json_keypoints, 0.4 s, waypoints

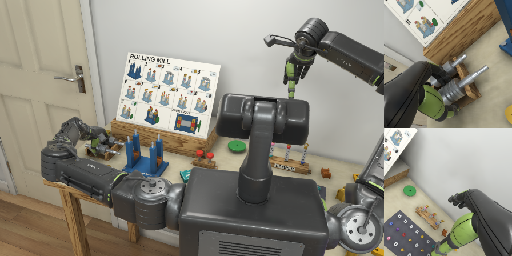R 480 -106 400, 0 0 -100, 100 0 0, 96, tips 15 -12 123, 21 106 124, 4 106 125, -13 107 122, -28 104 102. L 565 591 34, 19 6 -98, -96 20 -17, 45, tips 15 -17 124, 23 -77 125, 6 -77 125, -10 -40 66, -21 -39 60. Base. Camera -523 53 821, 85 12 -51, 15 -99 2
{"right": {"points": [480.2, -105.9, 519.9, 422.0, -106.1, 400.0, 538.0, -106.1, 399.8], "thumb": [14.9, -12.0, 123.1], "index": [21.1, 105.6, 124.2], "middle": [3.9, 106.3, 125.3], "ring": [-12.6, 106.7, 121.6], "little": [-28.2, 104.3, 102.2]}, "left": {"points": [542.3, 583.7, 151.5, 533.6, 597.8, 28.3, 596.1, 584.7, 39.5], "thumb": [15.0, -16.9, 124.3], "index": [23.3, -77.2, 125.0], "middle": [6.3, -76.5, 125.0], "ring": [-9.8, -40.2, 66.3], "little": [-21.5, -39.2, 59.9]}, "base": [0.0, 0.0, 0.000]}

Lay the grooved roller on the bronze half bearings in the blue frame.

{"right": {"points": [480.2, -106.1, 519.8, 422.0, -106.2, 399.9, 538.0, -106.2, 399.8]}, "left": {"points": [542.1, 583.9, 150.6, 537.7, 597.1, 28.1, 591.7, 585.8, 37.8], "thumb": [15.0, -21.9, 124.3], "index": [23.4, -73.2, 125.0], "middle": [6.3, -72.3, 124.9], "ring": [-9.9, -40.6, 66.4], "little": [-21.3, -39.2, 59.9]}}
